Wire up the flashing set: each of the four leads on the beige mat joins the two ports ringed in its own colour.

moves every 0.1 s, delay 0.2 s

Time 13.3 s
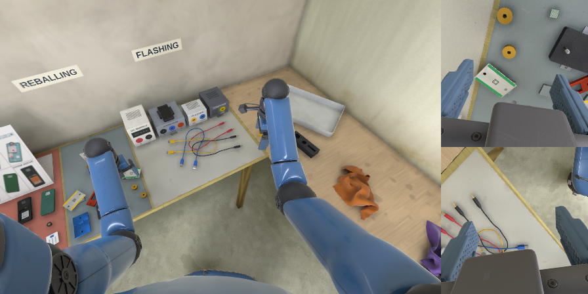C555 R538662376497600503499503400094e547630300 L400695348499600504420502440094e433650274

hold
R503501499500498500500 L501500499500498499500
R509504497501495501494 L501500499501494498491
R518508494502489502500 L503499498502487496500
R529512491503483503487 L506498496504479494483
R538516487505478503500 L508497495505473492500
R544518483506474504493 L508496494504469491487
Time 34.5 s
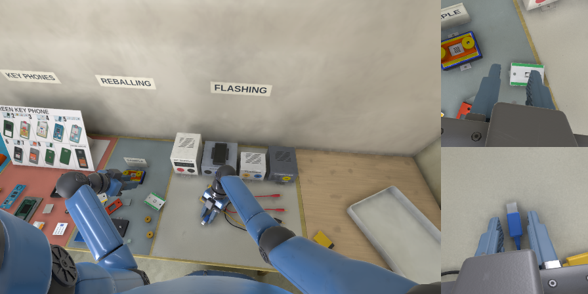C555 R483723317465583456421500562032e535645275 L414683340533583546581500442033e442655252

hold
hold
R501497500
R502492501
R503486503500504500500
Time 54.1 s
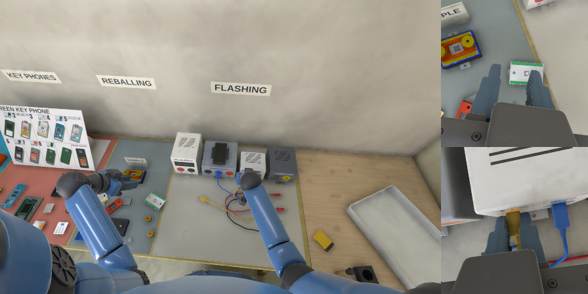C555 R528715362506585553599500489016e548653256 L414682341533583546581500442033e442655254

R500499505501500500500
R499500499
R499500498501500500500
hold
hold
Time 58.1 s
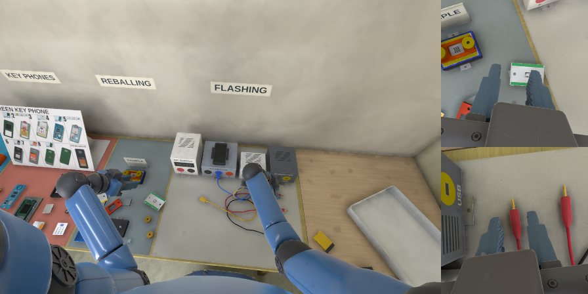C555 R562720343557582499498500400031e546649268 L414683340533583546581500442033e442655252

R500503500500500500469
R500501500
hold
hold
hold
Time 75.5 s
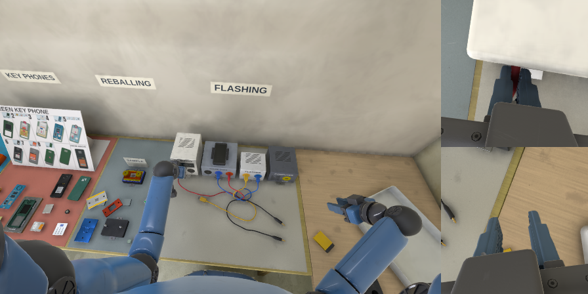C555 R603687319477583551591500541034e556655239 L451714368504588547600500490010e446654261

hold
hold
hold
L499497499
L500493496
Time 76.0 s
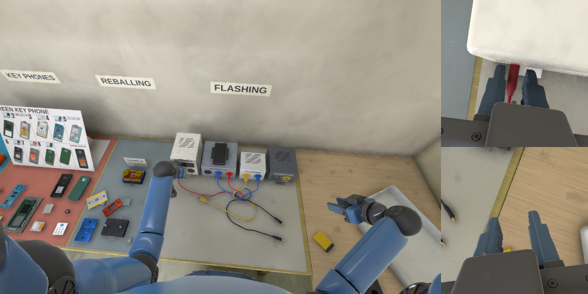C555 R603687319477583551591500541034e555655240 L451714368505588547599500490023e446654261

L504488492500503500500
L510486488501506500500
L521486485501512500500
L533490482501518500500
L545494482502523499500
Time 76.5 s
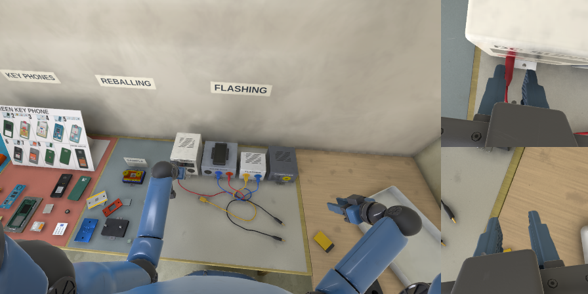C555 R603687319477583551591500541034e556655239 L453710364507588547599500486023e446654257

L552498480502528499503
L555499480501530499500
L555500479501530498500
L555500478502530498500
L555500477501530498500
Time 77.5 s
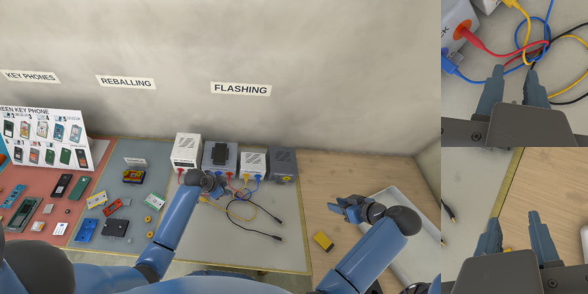C555 R603687319477583551591500541034e556655240 L508707341550584521538501407026e449655255

L553499476500531497500
L552499476499530497500
L550500477499529498500
L545504479499528498500
L537509481499526498500
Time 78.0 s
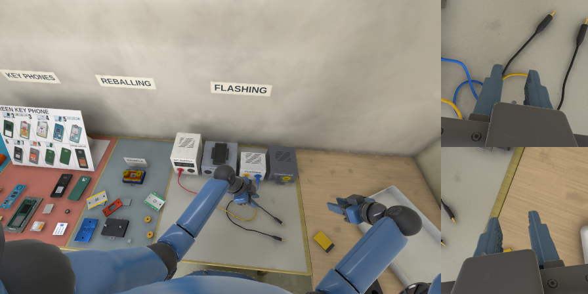C555 R603687319477583551591500541034e556655240 L540707327556582486475500403029e463650272

L527513484499522499500
L517515488499517499500
L509513492500511499500
L503509496500506499500
L501504498500503500500
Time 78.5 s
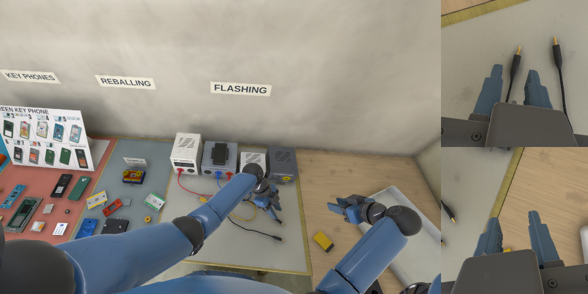C555 R602687319477583551591500541034e555655239 L556713317547580463438500422029e478641283

hold
hold
hold
L501503498
L503506496500499500500
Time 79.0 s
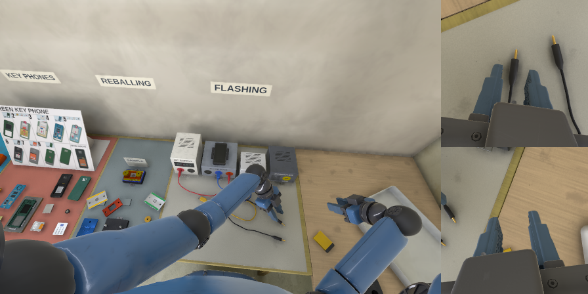C555 R603687319477583551591500541034e556655240 L557715317545580461435500424029e479640285

L505510495
L506512495500499500500
L504512496
L502510498
L501507500
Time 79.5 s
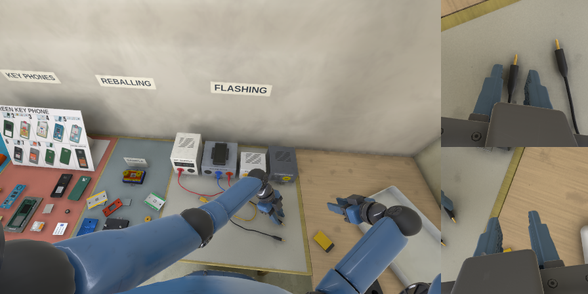C555 R603687319477583551591500541034e556655240 L559720315546580461436500423029e482639285

L500504500500500500471
hold
hold
L500501499
hold
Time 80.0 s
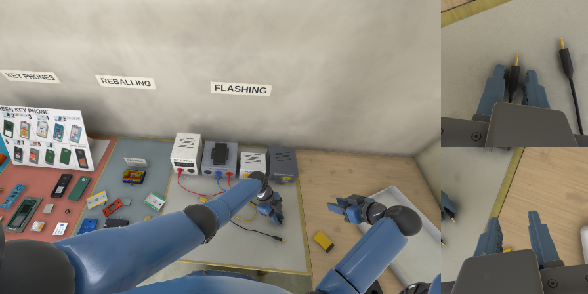C555 R603687319477583551591500541034e556655240 L560723314546580461436500423011e484637287

hold
L500500499
L499497499
L499492500
L498483502500498499500
L496475503500495500500
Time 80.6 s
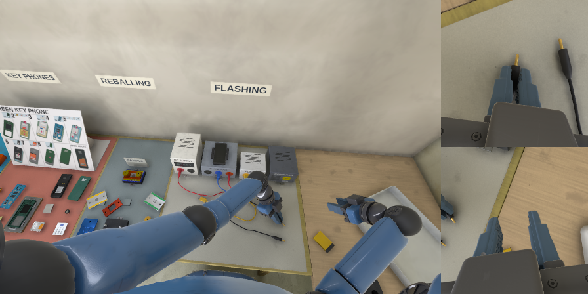C555 R602687319477583551591500541034e555655240 L559721314546580461436500423010e482638286

L491469505500489500500
L486465509500482500500
L479468513500475500500
L472472516500469499500
L464481520500466499500
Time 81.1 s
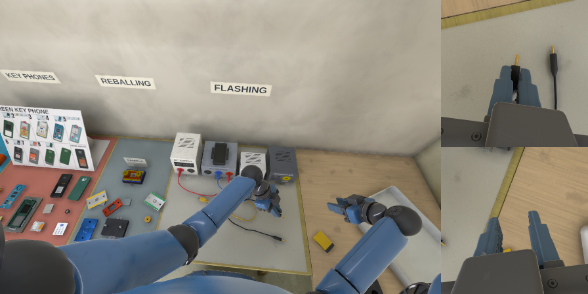C555 R602687319477583551591500541034e555655240 L555706318553580473454500411010e472646277

L459490522499464500500
L456496523499464500500
L453499524500464500500
L452501524501464500500
L451501524501464500500
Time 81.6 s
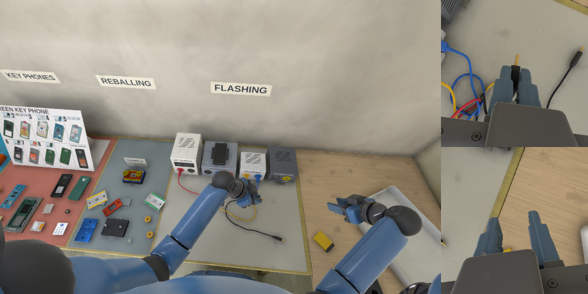C555 R603687319477583551591500541034e556655240 L530699331558580514525499403010e451654256

L450500524500465500500
L449500523500465501500
L449502523500464501500
L450503523501464501500
L454505523501466501500
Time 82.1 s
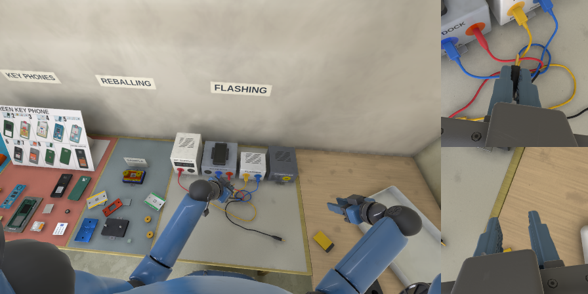C555 R603687319477583551591500541034e556655240 L506699342540580545576499435010e444655246

L459508523500469501500
L469511521500476500500
L480513517500484500500
L490511511500491501500
L497507506500496501500
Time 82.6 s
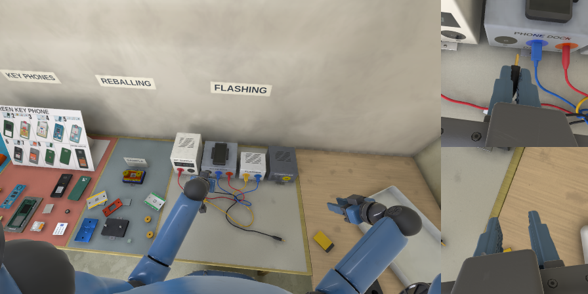C555 R603687319477583551591500541034e556655240 L483704355509580560599499486010e445655247

L500503503
hold
L499500499500500500500
hold
L500500500
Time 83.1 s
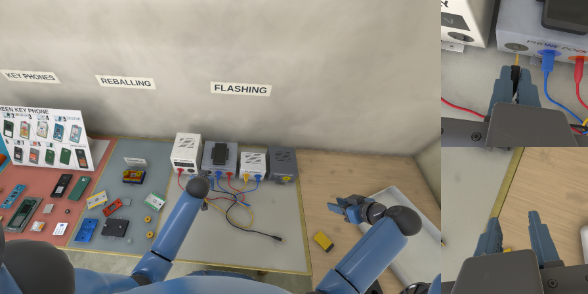C555 R603687319477583551591500541034e555655240 L483706357506580560600500490010e446655249

hold
L500502500
L500507501
L500512503
L500516505501500500500
L501516505
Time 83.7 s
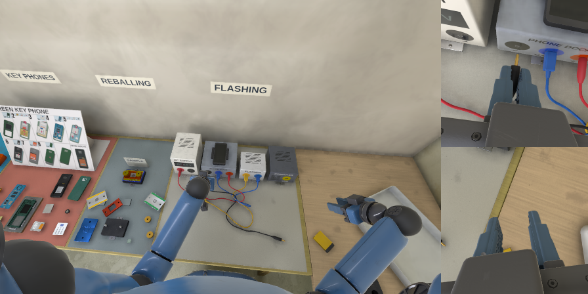C555 R603687319477583551591500541034e555655240 L483708357506580560600500490010e446655249

L501510506
L501503507
L500501508
L500500509
L501499509
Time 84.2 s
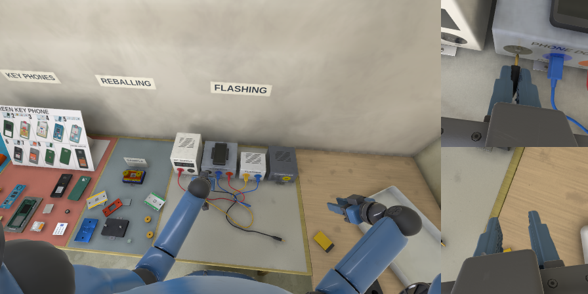C555 R603687319477583551591500541034e556655240 L483714361506579560600500490010e447655252

L501499510
L501499513501500500500
L501499513502500500500
L501499513503500500500
L501499512
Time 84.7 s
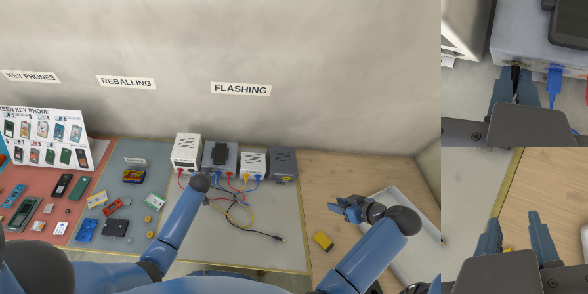C555 R603687319477583551591500541034e556655240 L483714366506580560600500490010e449654258

hold
L501499512
hold
hold
L502499517504500499500
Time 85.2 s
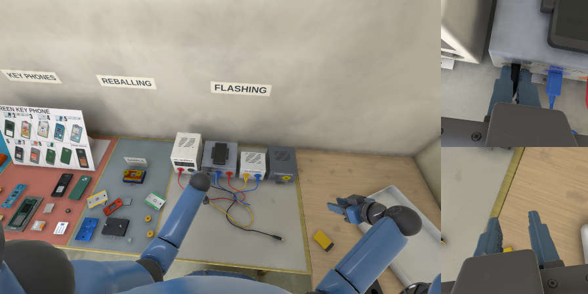C555 R603687319477583551591500541034e556655241 L484714367506580560600500490010e450654259

L502499521
L502499518
L501499513504499500500
L501499506502499500500
L500500500501500500500
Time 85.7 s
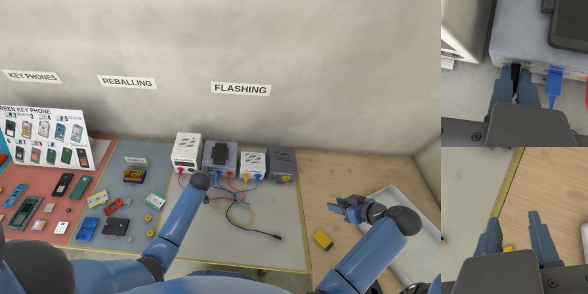C554 R603687320477583551591500541034e556655242 L484714367506580560600500491010e450654260

L500500499
hold
hold
L500499500500500500513
hold
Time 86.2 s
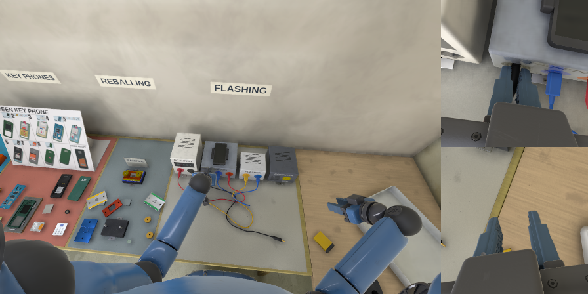C555 R603687319477583551591500541034e556655240 L484714365505579561600500491010e449654257

hold
hold
hold
L500500499
R496501501 L500499499
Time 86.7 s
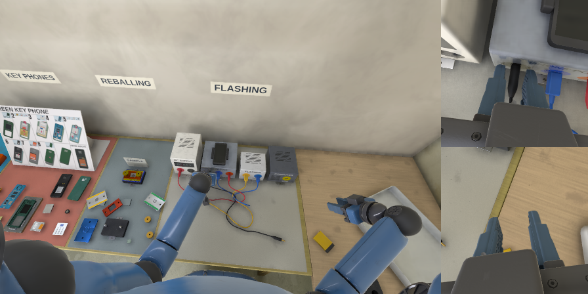C555 R603687319477583551591500541034e556655240 L483714365505580560600500491023e449654257

R490502502500499500500 L500495497
R479503503500497500500 L497490494500501500500
R466505504501494500500 L492484489500502500500
R454507505501492500500 L484480485500503500500
R446508507501492500500 L474479480499506500500
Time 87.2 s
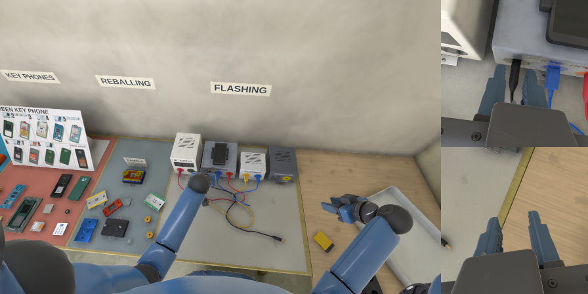C555 R593689320474583550589500546034e551655236 L482710362506579560599500489023e447655252

R442509507501491500500 L464480478499508500504
R441509507501490501500 L456482478499510500500
R441509508500490501500 L452484480499511500505
R441509508500491501500 L450486482499511501500
R441510508501491501500 L449487484499512501507
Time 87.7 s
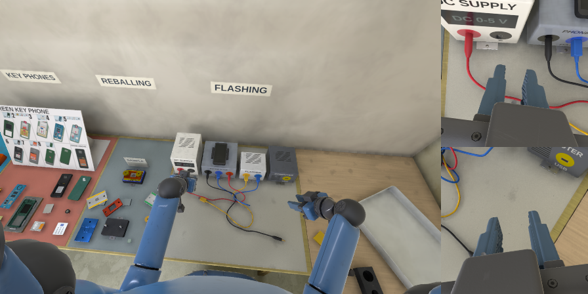C555 R562694325466582545579500561034e548654227 L461699351516580557596499473023e445654238

R442510508501490501500 L447487485499512501500
R441509508501490501500 L446487486498511501500
R441509508501491501500 L446487487498511501500
R440509509500491501500 L449488488499511501503
R440509509500490501500 L454490489499510501500
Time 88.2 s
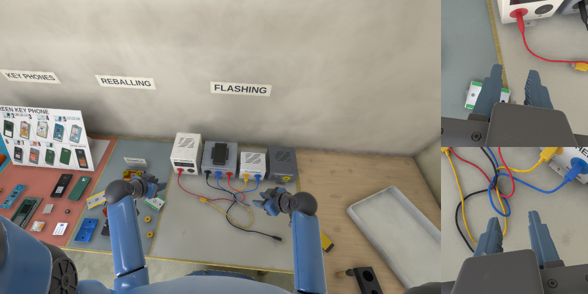C555 R532699329459582540569499573034e551654225 L435692343526582551589500454030e449654238

R441509508501490501500 L464492491498507501500
R442510508501490501500 L476495494498504501500
R445511508500491501500 L487497497499502500500
R451514508500491501500 L495499499500501500500
R460517507500492501500 L499500500
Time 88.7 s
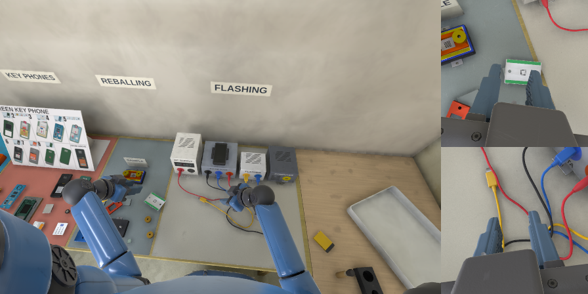C555 R497705333451581531553499585034e552655239 L416687337533583546582500442033e445655249

R471518506500494501500
R482516505500496501500
R491512504500497501500
R496507502
hold
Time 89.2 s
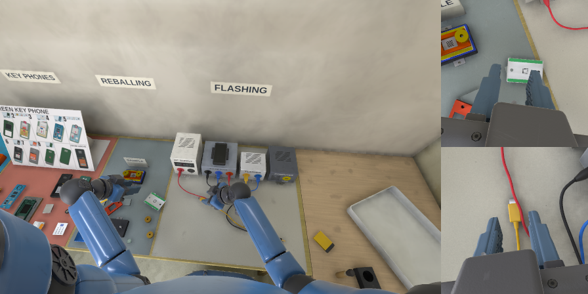C555 R483714336447581526544500590034e548654248 L415687337533583546581500442033e445655249

hold
hold
R501504495499501497500
R503508490498503494500
R504511488497503493500
R503513489497503494500
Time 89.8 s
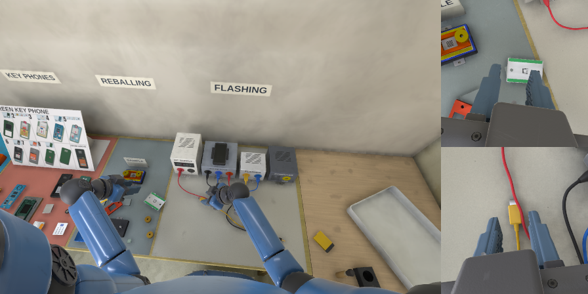C555 R483716336448582525544500590034e547654250 L415687337533583546581500442033e444655249

R502513494498502496500
R502511499
R503506504
R504502508
R503500510
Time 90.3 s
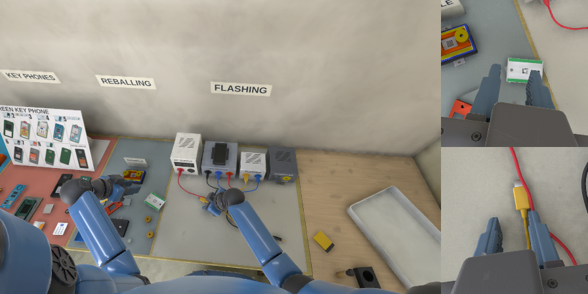C555 R484722332457587524548499588034e547654249 L415687338533583546581500442033e444655249

R501500510
R495500508
R490500507
R488500505
R489500504
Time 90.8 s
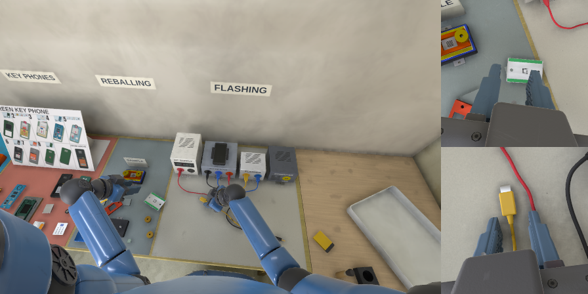C555 R484723337456587524548500588034e544653254 L415687338533583546581500442033e444655249

R491501502
R494501500500500501466
R497501500
hold
hold
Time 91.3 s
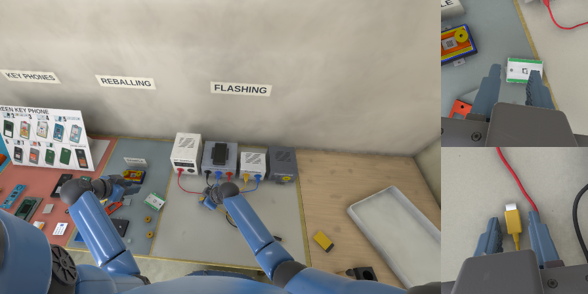C555 R480723338456587524548500588034e542652256 L415687338533583546581500442033e444655249

R499501500
hold
R499500500 L500500500
R500497500
R501491500500501500500
R503482500
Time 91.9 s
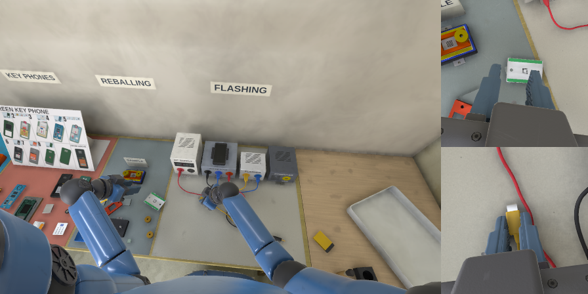C555 R479723338456587524548500588016e542652256 L415687337533583546581500442033e444655249

R506474499500503500500
R513465500500507500500
R520460501500512500500
R531464500500516500500
R541471499500519500500
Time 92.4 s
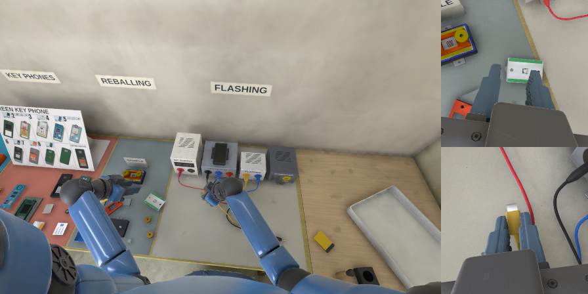C555 R484709338458587528555500584016e545653252 L415687337533583546581500442033e444655249

R551482496500521500500
R557492494500522499500
R560497495500522499500
R562499498500522500500
R562501505500523500500
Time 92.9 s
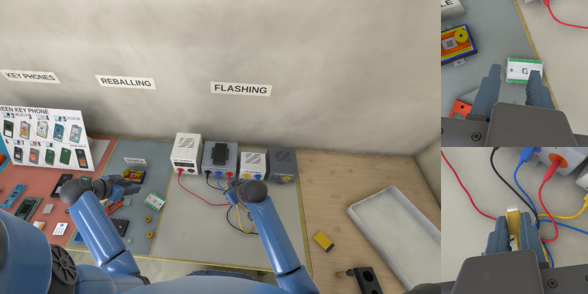C555 R509698336471587541582500557016e552655239 L415687337533583546581500442033e444655249

R561502511500523499500
R561502516500522499500
R560503519500522499500
R557508519500521499500
R550512517500518500500
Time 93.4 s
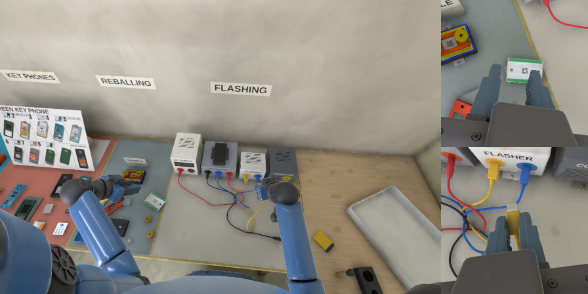C555 R546698342493587549599500515016e553655233 L415687337533583546581500442033e445655249

R538514514500514500500
R526515512500510499500
R513513509500506499500
R504508506
R501504503
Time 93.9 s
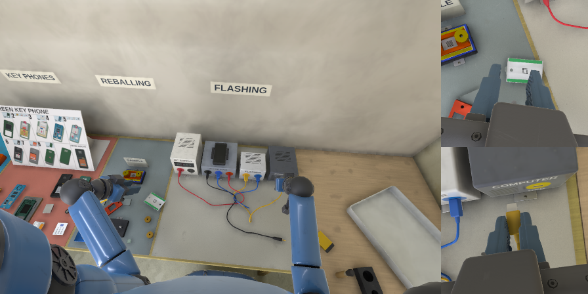C555 R564705349504587550600500491016e553655240 L415687337533583546581500442033e444655249

hold
hold
hold
R504503500500501500500
R508507500
R513511501
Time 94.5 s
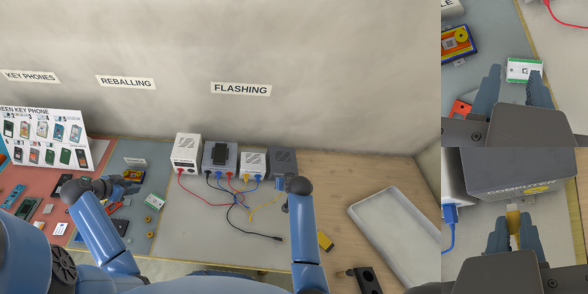C555 R565706350505587550600500491016e553655241 L415687337533583546581500442033e444655249

R516514501501500500500
R515514502
R512511503
R508505505
R503502506
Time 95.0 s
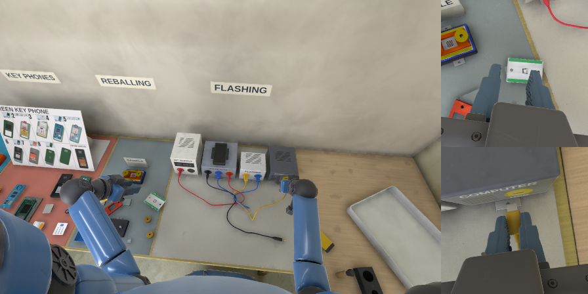C555 R571713350505586550600500490016e554655242 L415687337533583546581500442033e444655249

R500500508
R500499509
R501499510501500500500
R501499512
R501499514502500499500
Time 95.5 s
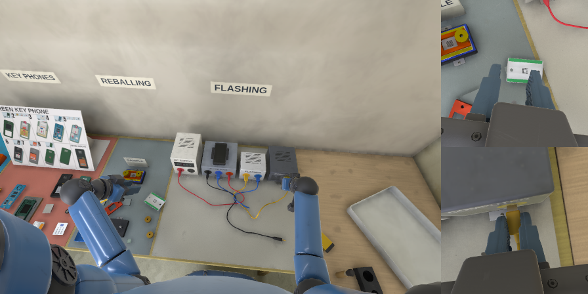C555 R574714354505586550599500490016e555654247 L415687337533583546581500442033e444655249

R501499514503500499500
hold
R502499512503500500500
hold
hold
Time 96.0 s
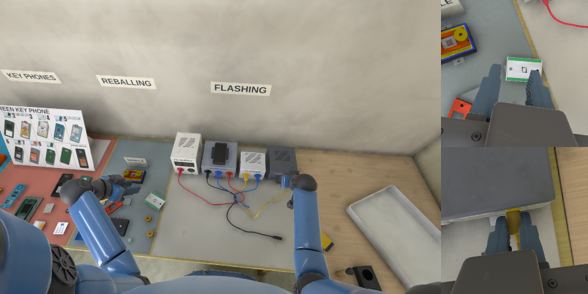C555 R574714357506586550599500490016e555654251 L415687338533582546581500442033e445655251

R502499517504500500500
R502499521
R502499518
R502499513
R501499505502500499500
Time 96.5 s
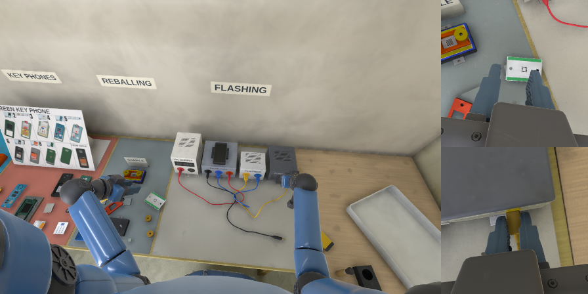C554 R574714358505587550599500490016e556654253 L415687339533582546581500442033e445655251

R500499499501500499500
R499499498501500500500
hold
hold
hold
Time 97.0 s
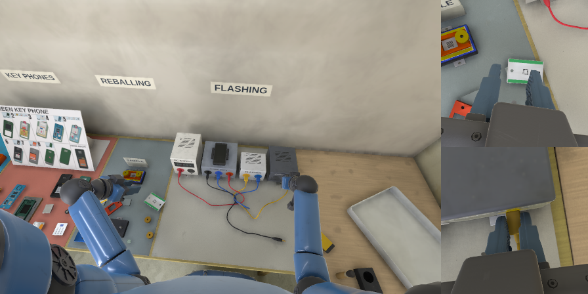C555 R574714354506586550599499489016e555654247 L415687337533583546581500442033e444655248

R499499499500500500512
hold
hold
hold
hold
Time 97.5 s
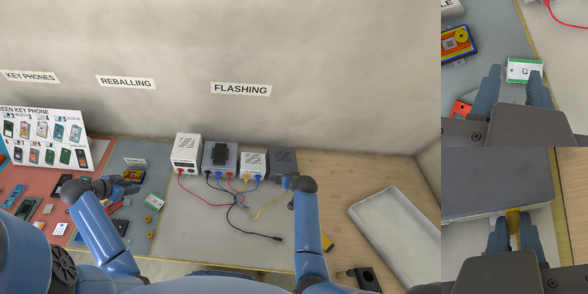C555 R574714355506586551599500489016e555654247 L415687337533583546581500442033e444655249

hold
L501500500
R500497499 L506501499500502500500
R501493496 L514502496500503500500
R502486490500498500500 L526503492500506500500
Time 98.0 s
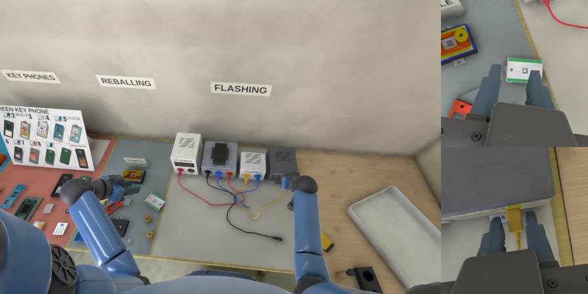C555 R574714355506586551599500489028e555654248 L415687338533583546581500442033e445655249

R505481483501496500500 L538504489500508500500
R511477475501493500500 L548506486500510500500
R517475468501490500503 L553507484501512500500
R524475465501486500500 L555507484501513499500
R530477464502483500505 L556507484500513499500
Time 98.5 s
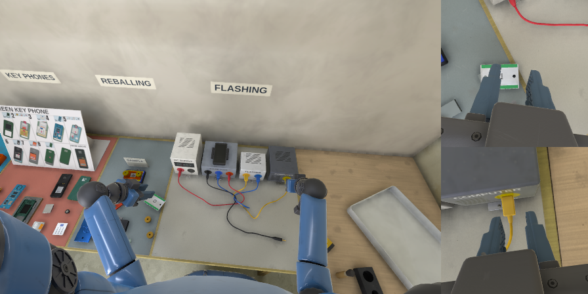C555 R577704346501586552600500498028e553655237 L435690332539583540572500430033e451654237

R535478464502482501500 L556508485500513499500
R536479466502483501506 L555508485500513499500
R534481470502484500500 L555508484500513499500
R529484474501486500500 L556508484501513499500
R521488482500490500500 L556508484501513499500
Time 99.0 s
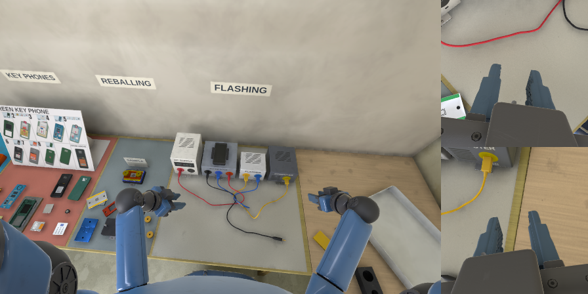C555 R592693328486584553597500526034e551655235 L463694324547583531554500416033e449653227

R514493489500494500500 L555507484500513499500
R506497495 L555507485500513499500
R502499499 L555507485500513499500
L555508484500513499500
L555507485500513499500
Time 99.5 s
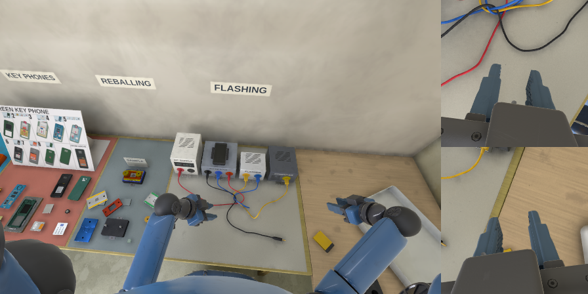C555 R602687319477583551591500541034e555655239 L497699314554582517530500405033e438653229

L556507485500513499500
L556507484500512499497
R500500500 L555507484499512499500
L554508485499513499500
L549511487500513499500
